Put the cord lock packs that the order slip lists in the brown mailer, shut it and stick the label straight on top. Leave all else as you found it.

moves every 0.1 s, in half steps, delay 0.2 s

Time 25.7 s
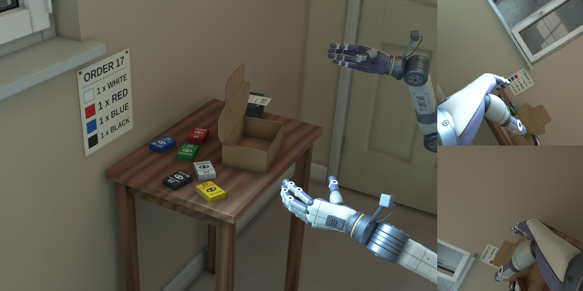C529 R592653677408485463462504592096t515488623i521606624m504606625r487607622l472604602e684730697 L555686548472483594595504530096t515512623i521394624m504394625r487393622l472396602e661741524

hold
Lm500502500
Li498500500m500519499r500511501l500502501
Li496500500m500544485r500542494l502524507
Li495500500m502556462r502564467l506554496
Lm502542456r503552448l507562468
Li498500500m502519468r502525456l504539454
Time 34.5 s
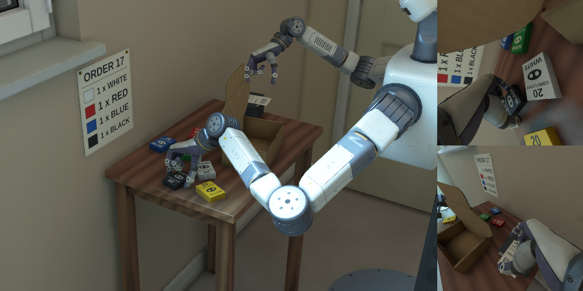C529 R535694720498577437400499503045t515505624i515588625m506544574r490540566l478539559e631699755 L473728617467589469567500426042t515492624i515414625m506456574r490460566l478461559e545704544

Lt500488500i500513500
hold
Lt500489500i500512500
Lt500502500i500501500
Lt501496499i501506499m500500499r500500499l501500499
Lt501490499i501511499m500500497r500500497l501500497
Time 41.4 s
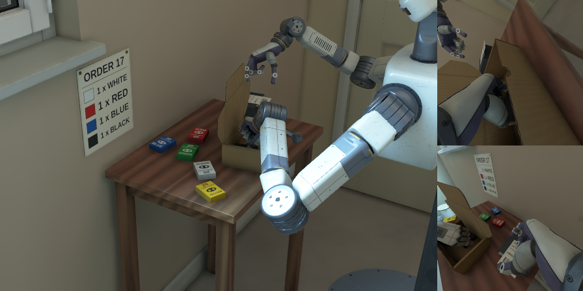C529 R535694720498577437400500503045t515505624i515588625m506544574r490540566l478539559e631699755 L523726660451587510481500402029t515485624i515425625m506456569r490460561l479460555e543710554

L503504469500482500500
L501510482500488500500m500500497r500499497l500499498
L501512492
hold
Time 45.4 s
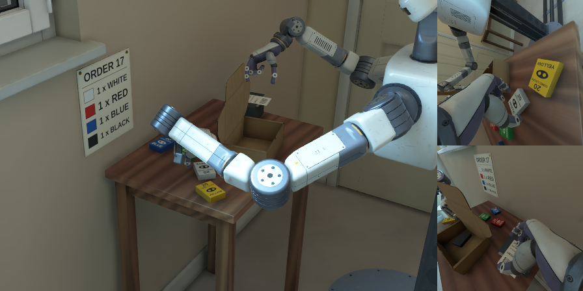C529 R535694720498577437400500503045t515505624i515588625m506544574r490540566l478539559e631699755 L489719624492589545402500482040t515491624i515416626m506456574r490460566l479461559e531691557

hold
hold
L505512507t500502500i500498500
L508526515
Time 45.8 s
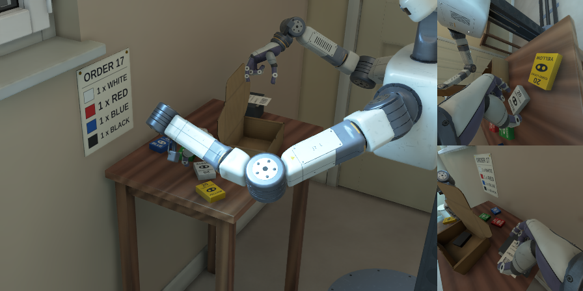C529 R535694720498577437400499503045t515505624i515588625m506544574r490540566l478539559e631699755 L488719625493589545401500484040t515491624i515416626m506456574r490460566l479461559e530690559

L511534519
L511534519
L510528515
L508520511
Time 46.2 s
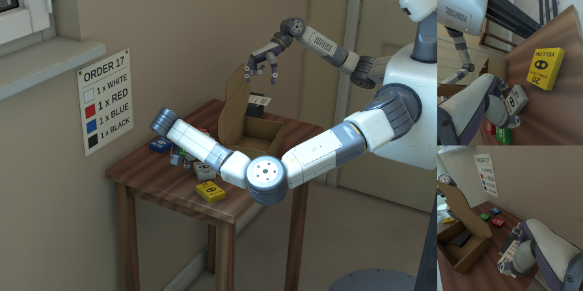C529 R535694720498577437400500503045t515505624i515588625m506544574r490540566l478539559e631699755 L490725628493589545401500484042t515492624i515414626m506456574r490460566l479461559e531693559

L503510508
L501504504
hold
hold
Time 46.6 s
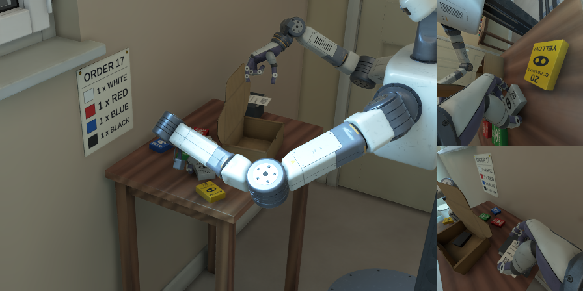C529 R535694720498577437400499503045t515505624i515588625m506544574r490540566l478539559e631699755 L491728630493589545401500484042t515492624i515414626m506456574r490460566l479461559e532695560

Lt500489500i500510500
hold
Lt500489500i500511500
Lt501495500i501502500
Lt501498499i501506499m500500499r500500499
Lt501492499i501512498m500500497r500500497l500500498
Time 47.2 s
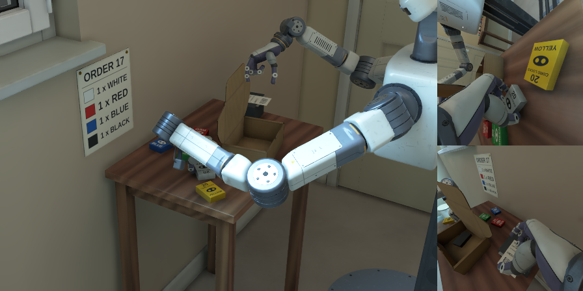C529 R535694720498577437400499503045t515505624i515588625m506544574r490540566l478539559e631699755 L491728630493589545401500484031t514485625i515422626m506456574r490460566l479461559e532695560

Lt501488498i501516497
Lt501486498i501514498m500500497r500500497l501500497
R491504495 L496488490500498500500t501484498i502515498m500500497r500500497
R476510490502500500500 L490468473502492500500m500500497l501500498
R459518482504500499500 L497448454504486497500m500500497r500500497l500500498
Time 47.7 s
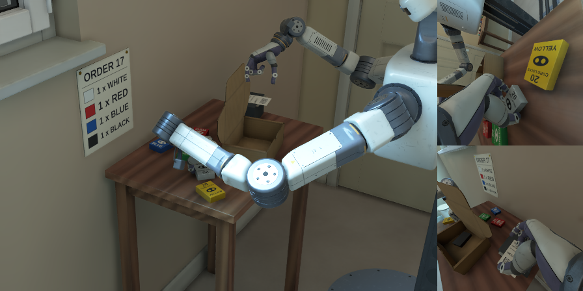C529 R535694720498577437400499503045t515505624i515588625m506544574r490540566l478539559e631699755 L491728630493589545401500484030t515485624i515424625m506456571r490460563l479461557e532694559

R446522476504498501500 L519440440502478498500m500500497r500500497l500500498
R437526471504498501500 L549438448500476498500
R435528470 L576442470498478498500m500500497r500499497l500499498e544466408
R434528468504500499500 L591448500498480498500
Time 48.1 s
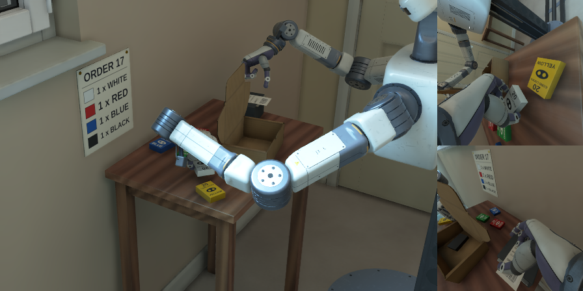C529 R526698716498579438400499502045t515505624i515588625m506544574r490540566l478539559e622699751 L493717620488589544404501472029t515485624i515424626m506456567r491460559l479460554e537690546

R434528468 L593454526498478498500
R436528463 L585462550498478498500m500499498r499499499l500499499
R437526461 L574472571498478498500
R441528457 L561482590500476500500
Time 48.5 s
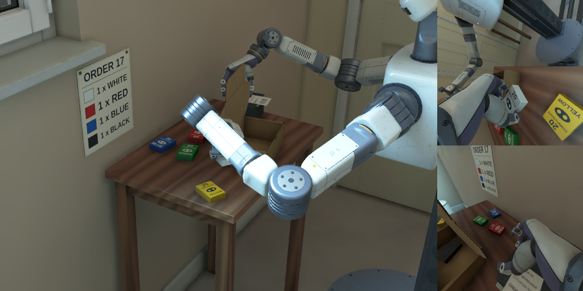C529 R512703709499580440400500501045t515505624i515588625m506544574r490540566l478539559e611698743 L510707621482590540410501457029t515485624i515424626m506456565r491459557l479459552e543684534

R442526454 L546494600500476500500r500499499l500499499
R444526452 L535502606502476500500
R444528452498502500500 L527506609502476502500
R446528454 L523508608503476504500e464520579
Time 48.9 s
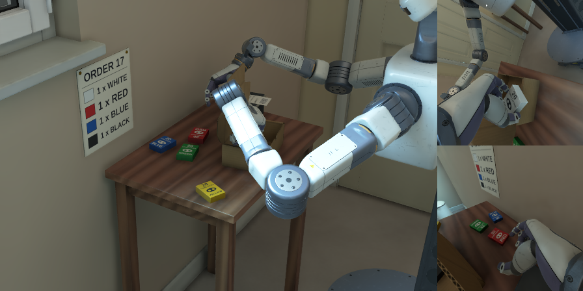C529 R500709700499580440400500501045t515505624i515588625m506544574r490540566l478539559e601697734 L522704639475590535418500443030t515485624i515424626m506455563r490458556l478458551e538689543

R450528453496502501500 L521508608503476504500
R457526456 L518506602502476502500
R464524465496504501500 L516506587502480502500
R476514477 L509504559502486502500
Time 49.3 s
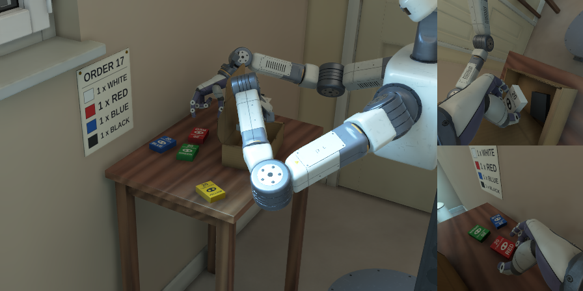C529 R489715690499578438400500502045t515505624i515588625m506544574r490540566l478539559e593695723 L527705661468590531429499429030t515485624i515424626m506455563r490458556l478458551e531693560

R490506489 L505502530
hold
hold
hold
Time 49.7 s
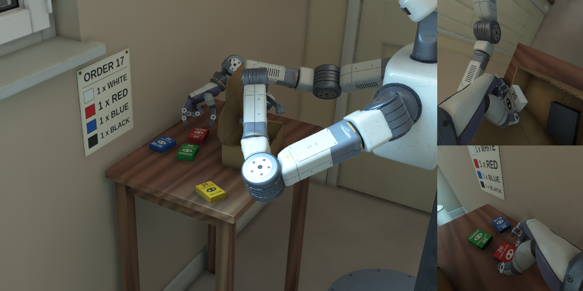C529 R484717686498578437400500503045t515505624i515588625m506544574r490540566l478539559e591694720 L528706671465589529435500424030t515485624i515424626m506455563r490458556l478458551e529695567

R500516500t500502500i500498500 L498530500
R500530500 L498562500500498500500
R500540500 L498582500
R498540500e502506500 L498580500500496500500
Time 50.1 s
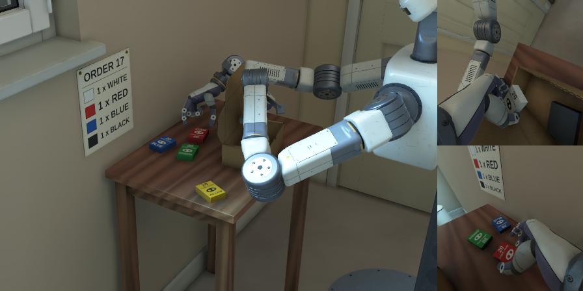C529 R485719686498578437400500504044t515506624i515587625m506544574r490540566l478539559e591695719 L528710671465589529435500424030t515485624i515424626m506455563r490458556l478458551e531697565

R500536500e501500504 L498568500
R500524502e501498504 L500548500
R500512502e500500502 L500526500
hold
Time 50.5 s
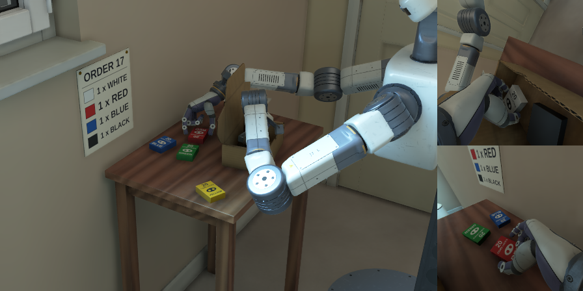C529 R484727686498578437400500503043t515507624i515586625m506544574r490540566l478539559e592696719 L528725671465589528437500422030t515485624i515424626m506455563r490458556l478458551e535703563

R500500500
hold
hold
Rt500512500i500486500 Lt501492499i500507499
Lt500501500i500501500
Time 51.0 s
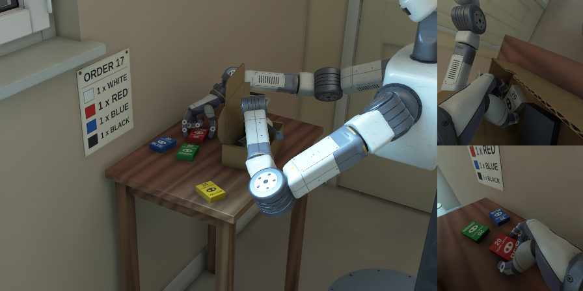C529 R485728686498578437400500504043t515507624i515586625m506544574r490540566l478539559e592696720 L528727671465589529437500422030t515485624i515424626m506455563r490458556l478458551e535703563

Rt500512500i500487500 Lt500502500i500498500
Rt500499500i500499500 Lt500504500i501496500
Rt500505499i500494499m500500499r500500499l501500499 Lt500506500i500491500m500501503r500501502l500501501
Rt501511499i501488498m500500497r500500497l501500497 Li500492500m500500506r500503503l501502505
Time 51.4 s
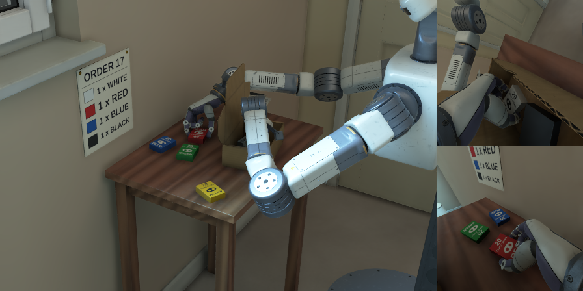C529 R485728686498578437400500504031t515514624i515577625m506544574r490540566l478539559e592696720 L528727671465589528437500422033t515487624i515423626m506455563r490458556l478458551e535703563

Rt501514498i501487498 Lt501502500m500500506r500501506l500501503
Rt501516498i502485498m500500497r500500497 Li500499500m500500506r500501504l501502506
R503484504m500500497r500500497l501500498 L499484494i500501500m500501505r500500503
R512458510m500500497l501501498 L493458481500502500500t500499500m500501504r500500502
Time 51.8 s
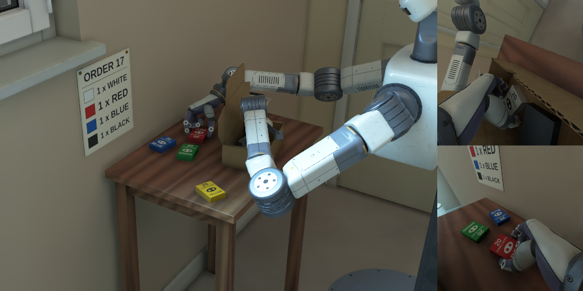C529 R484728686498578437400500504030t515514624i515576625m506544571r490540563l479539557e592696720 L528727671465589528437500422042t515492624i515414626m506456569r490460560l478459555e535703563

R521430521502500500500i501485497m500500497r500500497l500500498 L486434460500504502500r500500502l500500502
R535416527m500500497r500500497l500500498 L480424438498506502500r500500502
R542408534502502500500 L475430421498508500500m500500501r500500502
R546408537m500500497r500501497l500501498 L474440409498508500500r500500502
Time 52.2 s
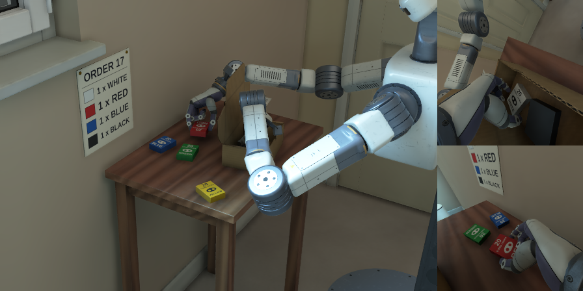C529 R487718689498578438400500504030t515514624i515576625m506544568r490540560l479540554e595694726 L526717666465589529436499424040t515491624i515415626m506457573r490460563l479461559e534697557

R549408539502502500500 L472454401498506500500
R550412537502502498500e528468552 L471468395496506501500
R554410536502502498500m500501498r499501499l500501499 L465482394496506501500
R558414533500502498500 L459494395
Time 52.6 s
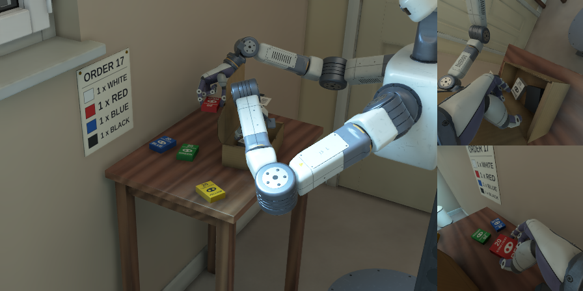C529 R497699697496579439400500506030t515514624i515575625m506544565r491541557l479540552e601690738 L520706647465589530432498427040t515491624i515415626m506457574r490460566l479461559e539687541

R565420530500504500500 L448504401498502498500
R574428523502504500500r500502499l500501499 L434512411498502498500
R587442511502504498500 L418522428
R596464493 L405528450500500498500
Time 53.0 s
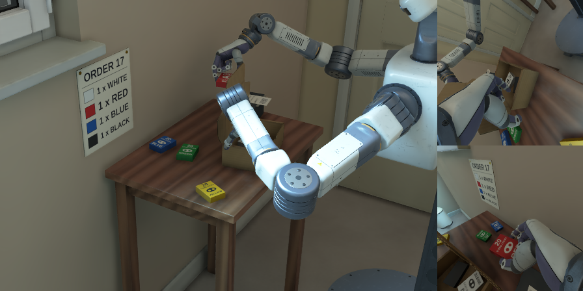C529 R510682703495580440400500509030t515514624i515575625m506545563r490542557l478541552e609685747 L511705625466589530430497429040t515491624i515415626m506457574r490460566l479461559e547679528

R595488473500502498500 L398528484502498498500e468526541
R587510450502502498500 L398528518502496500500e452538568
R566530429 L404524549500496502500e445540588
R543544414500500498500 L414522572500496500500e443534600
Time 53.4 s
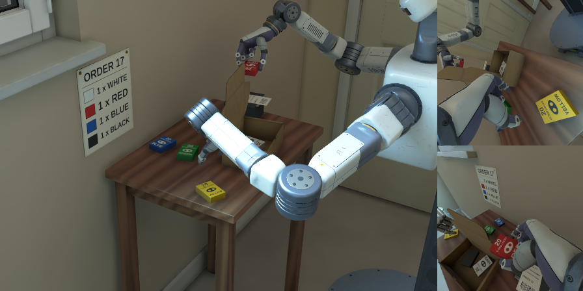C529 R529676701494580441401501512030t515514624i515575625m506545563r490543556l478542551e619687754 L491710617468590531430499429040t515491624i515415626m506457574r490460566l479461559e542684535

R518552408 L424516587500494500500
R502556407498500500500 L432514596500494502500
R488558409496500501500 L439510601500494502500
R478560412 L446508606500494502500
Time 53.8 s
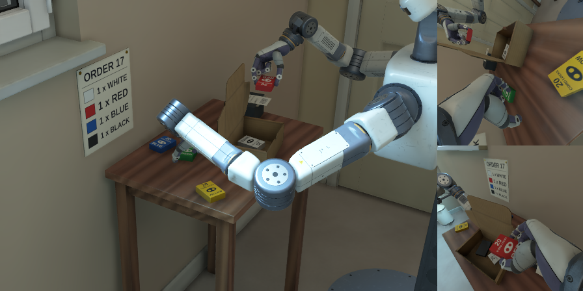C529 R537685683494581441401501512030t515514624i515575625m506545563r490543556l478542551e618694751 L474714632468590530432500426040t515491624i515415626m506457574r490460566l479461559e531689556

R472562413496500501500 L451508611500492502500
R465562418496500503500e468532452 L456508610500492502500
R465558429496500503500 L463506603498494502500
R470548440 L469502590498494502500
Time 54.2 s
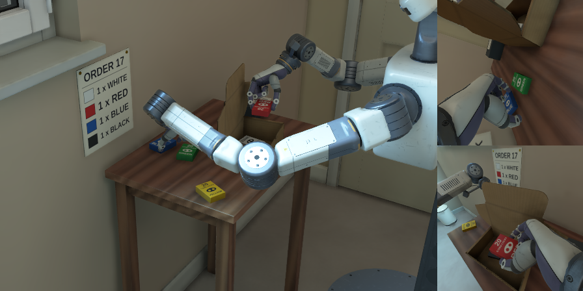C529 R532697665494579439401501512030t515514624i515575625m506545563r490543556l478542551e611701741 L463717653466589530435501424040t515491624i515415626m506457574r490460566l479461559e524688579

R480534461498500502500 L480500564
R491516481 L491498532
hold
hold
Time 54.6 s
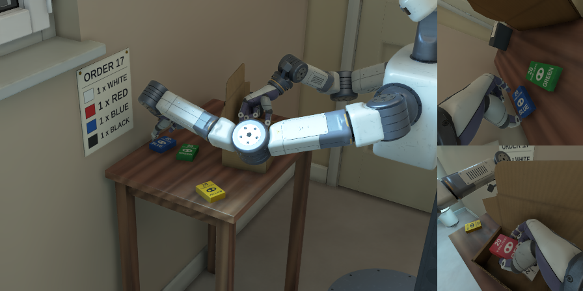C529 R526706654493578438401500512030t515514624i515575625m506545563r490543556l478542551e608705735 L458718668465589528438500422040t515491624i515415626m506457574r490460566l479461559e523683594

hold
hold
hold
R498522500500502500500 L500506500t500512500i500488500
R498546500500504500500 L498514500
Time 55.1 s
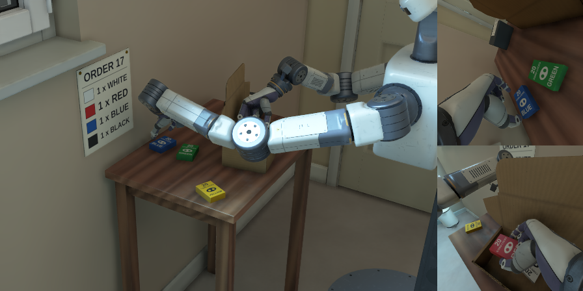C529 R527706654492578438401500512030t515514624i515575625m506545563r490543556l478542551e608705735 L457717668465589528438500422040t515491624i515415626m506457574r490460566l479461559e523683594

R498562500500506500500 L498524500500498502500
R498560500 L500528502
R500550498498504500500 L500532500
R500534498 L500532500
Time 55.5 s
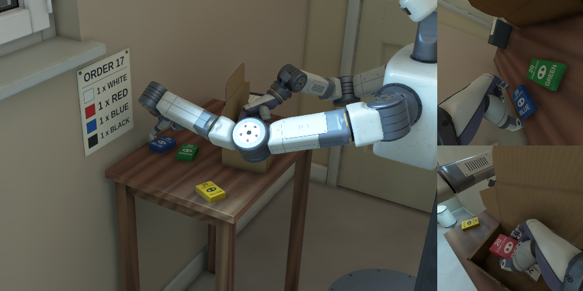C529 R526716654491578438401500515030t515514624i515575625m506545563r490543556l478542551e612711733 L457721669464589528439500421057t515502625i515404626m506457574r490460566l479461559e524686594

R500518500500502500500 L500528500
L500522500
L500512500
hold
